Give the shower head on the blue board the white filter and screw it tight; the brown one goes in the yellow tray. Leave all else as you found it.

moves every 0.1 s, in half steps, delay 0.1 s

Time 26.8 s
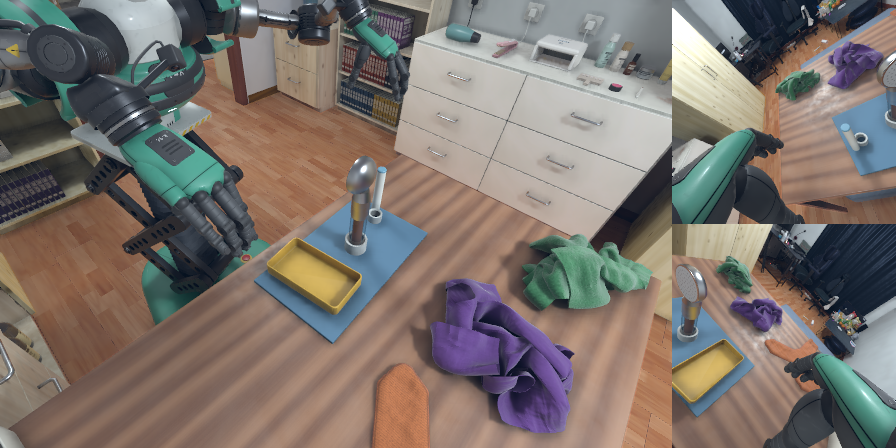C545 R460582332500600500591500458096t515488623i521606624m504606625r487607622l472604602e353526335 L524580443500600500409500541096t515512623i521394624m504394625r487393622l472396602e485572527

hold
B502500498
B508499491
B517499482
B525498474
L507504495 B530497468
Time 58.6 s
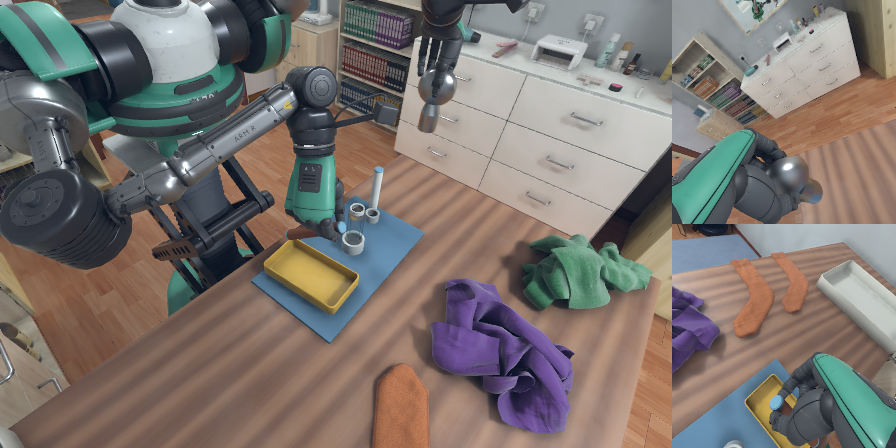C545 R503602350526593527474533409009t515529624i516559625m507545563r490542556l478541551e424572322 L551565415501600500457501410026t516475624i521434626m504435625r487436621l472440609e510509471

R506552499508512532500e534482521
R504556501507512534500e538488526 Lt499479494
R504556501509512535500e539490528
R504556499510512533500e540490533
R504554499508510532500e541494539
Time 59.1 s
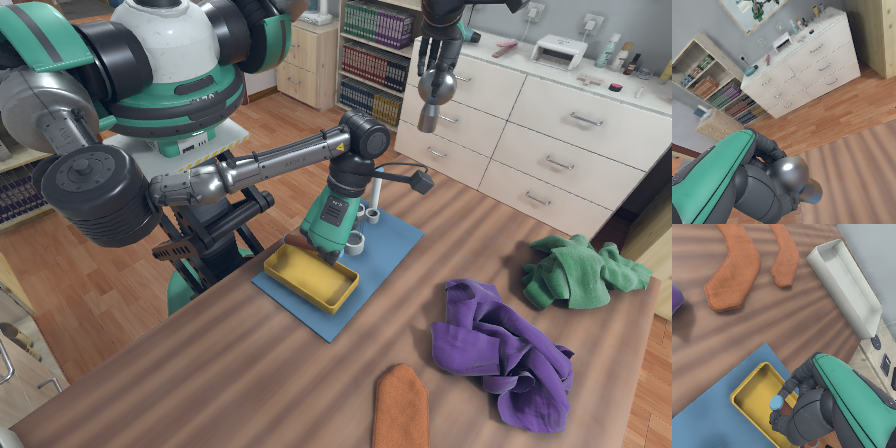C545 R503617350499594534454530416009t515529624i516559625m507545563r490542556l478541551e434568328 L551565415501600500457501410026t515475624i521435626m504435625r487436621l472440609e510509471

R502542498507508526500e536496536
R502532500505508517500e525500527
R500516500502504509500e513500515
hold
hold
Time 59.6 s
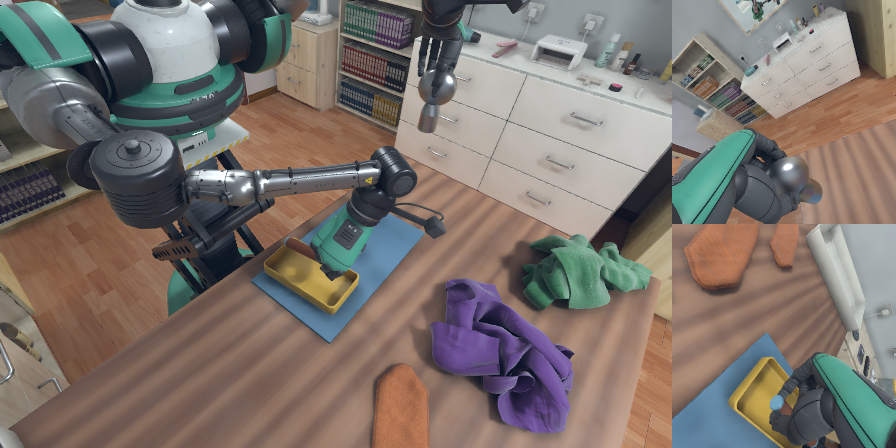C545 R504625350485591539445524420009t515529624i516559625m507545563r490542556l478541551e442567336 L551565415501600500457501410026t515475624i521435626m504435625r487436621l472440609e510509471

hold
R500510498
R502524498e502500502
R502538498e505498505
R502542498e509500508
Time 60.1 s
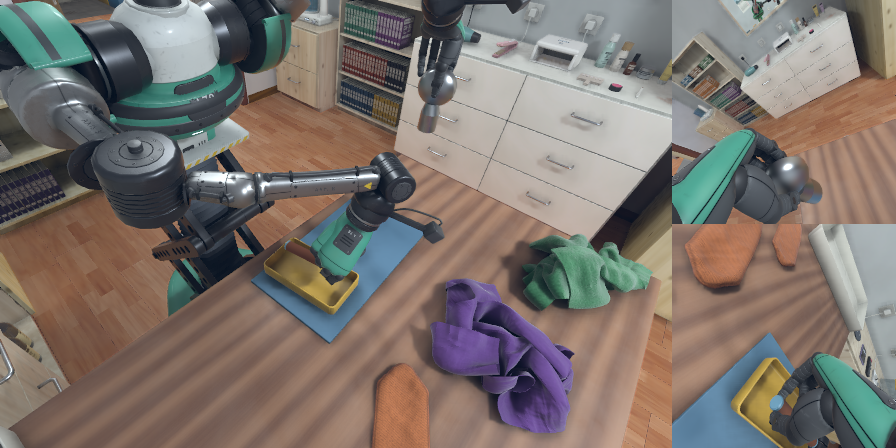C545 R504629349485591538445525420009t515529624i516559625m507545563r490542556l478541551e442567336 L551565415501600500457501410026t515475624i521435626m504435625r487436621l472440609e510509471

R502538498e508502510
R502528498500500500500t502510498i501492498r500501499l500501499e507502507 Lt499479494i500513497
R500514498e503500505
hold
hold
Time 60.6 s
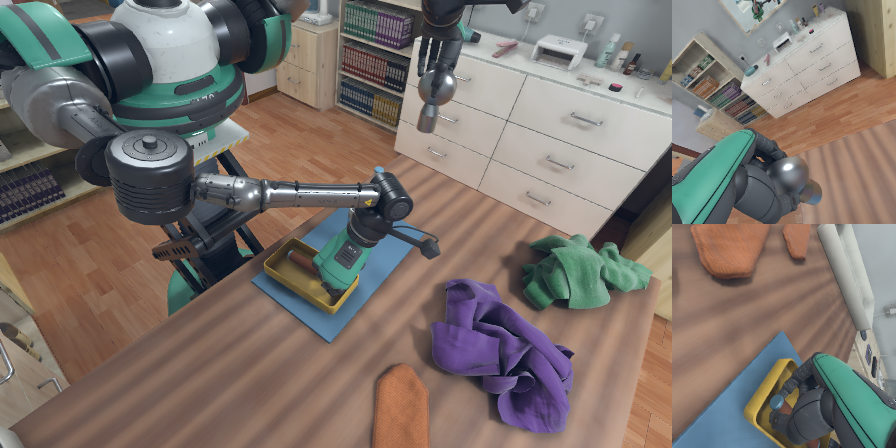C545 R504637349485591538445524420008t516530624i515560626m507545563r490543556l478542551e444568338 L551565415501600500457501410026t515475624i521435626m504435626r487435622l472440609e510509471

hold
R500500500t500506498i501493498
R500502500t500502499i500497499
Rt500499500i500501500
Rt500499500i500502500
R500496500t500499500i500502500
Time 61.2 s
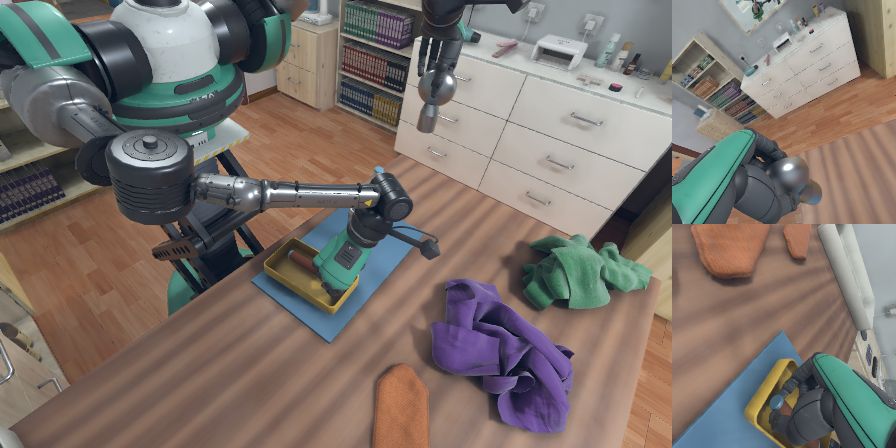C545 R504637349485591538445524420010t516528624i515561626m507545563r490543556l478542550e444568338 L551565415501600500457501410026t514476624i521435626m504435626r487435622l472440609e510509471

R498490500t500498500i499503500
R498474500498500498500t500495500i499507500m500500502r500499501l500499501
R498456502497498493500t500490500i500512500m500501504r500499502l501497503
R500434510495496485500t500490500i500512500m500499505r500498506l500499504
R500418518490494478500t499494500m499498508r500499504l500499503e476436469
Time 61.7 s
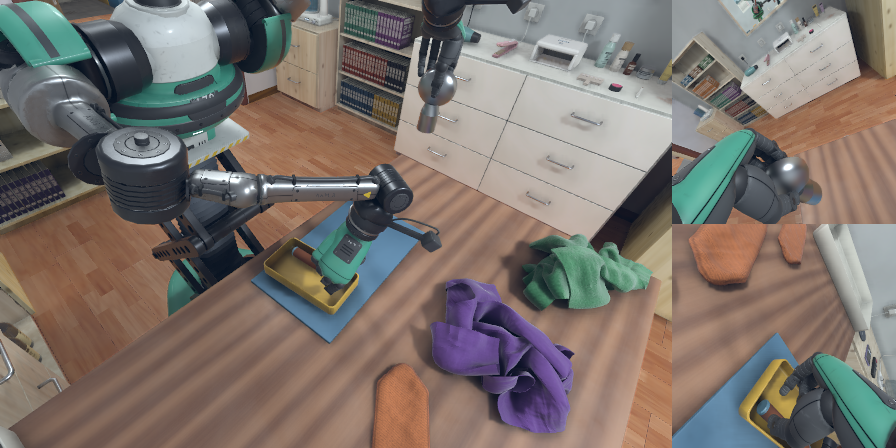C545 R504632349487592537446525420020t516523624i515569626m507546565r490542557l478540552e442565336 L551565415500600500457501410026t514476624i521435626m504435626r487435622l472440609e510509471

R503420527487494471500m499498507l501499505e475430473
R503432533488492469500r500498503l501499504
R505438538488492467500m500500502r500498503l501500504
R505440538487492465500r500499503
R505442538487492465500m500500501
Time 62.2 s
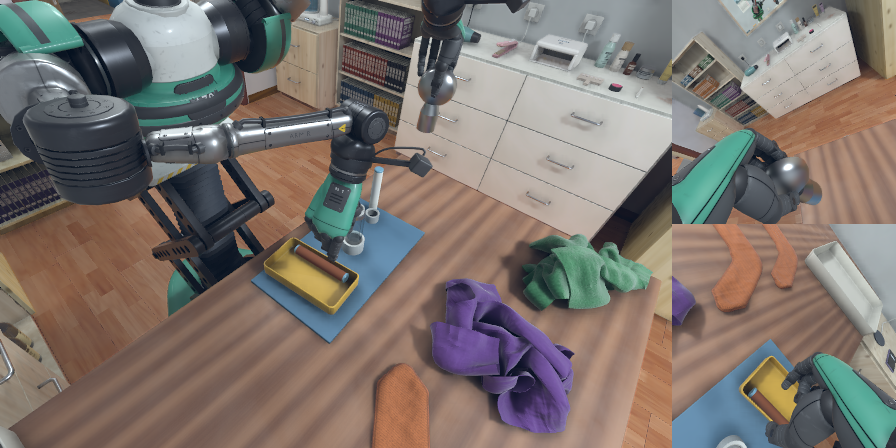C545 R506613356510596527458529414029t515516624i515577626m506543573r490539563l479539558e436551329 L551565415500600500457500410026t514476624i521435626m504435626r487435622l472440609e510509471

R505446538486492467500r500501501
R506452540486492467500r500501501e490468498
R507456544488490467500r500501501
R508464551488490467500r500500501
R508472553487492465500
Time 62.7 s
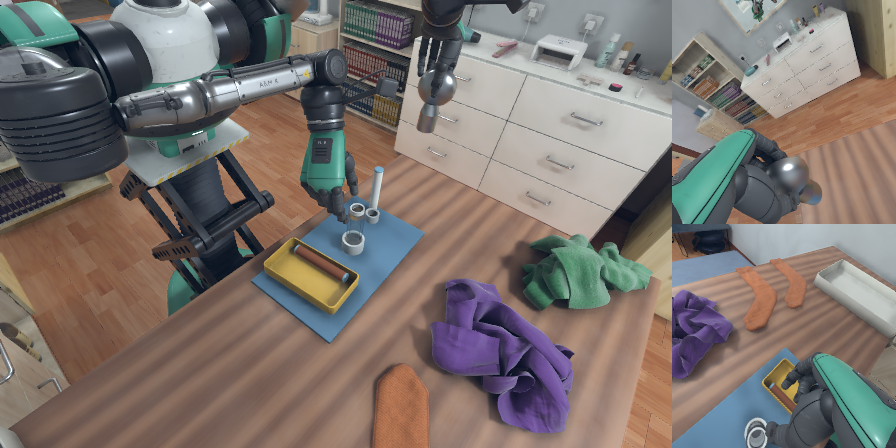C545 R509599366539591517475528407029t515516624i515577626m506543574r490540565l479539560e433543328 L551565415500600500457501410026t514476624i521435626m504435626r487435622l472440609e510509471

R509482557487492465500
R510492561486490467500e531554517
R511500566486492467500e539610518
R511508567487492465500e540624533
R512512572487492465500e536608544
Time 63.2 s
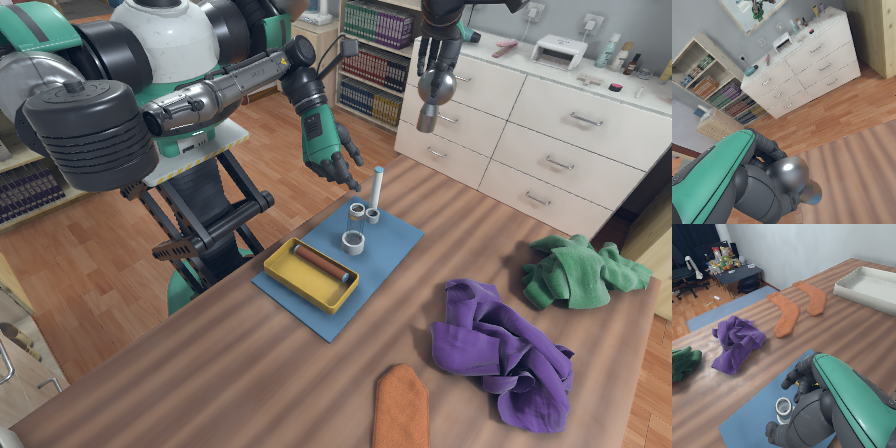C545 R513594382564576511491521403029t515516624i515577626m506543574r490540566l479539560e439552332 L551565415501600500457501410026t514476624i521435626m504435626r487435622l472440609e510509471

R511516576487492465500e531592551
R512518574487492465500e526580554
R513522568487492465500e518570553
R518534553487492465500e506570542
R520542535487492465500e494568531
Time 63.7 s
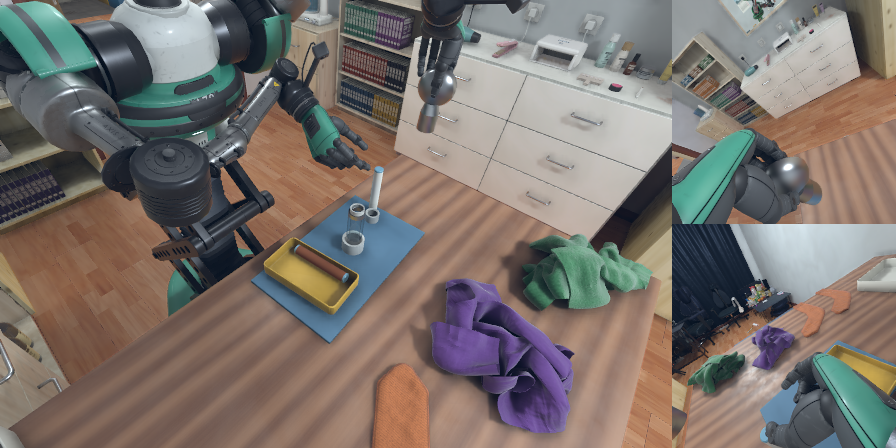C545 R517597401584554508503510401029t515516624i515577626m506543574r490540566l479539560e447576345 L551565415501600500457501410026t514476624i521435626m504435626r487435622l472440609e510509471

R517544518489494471500e484560517
R511536506494496478500e482546509
R506520501496498489500e487526504
hold
hold
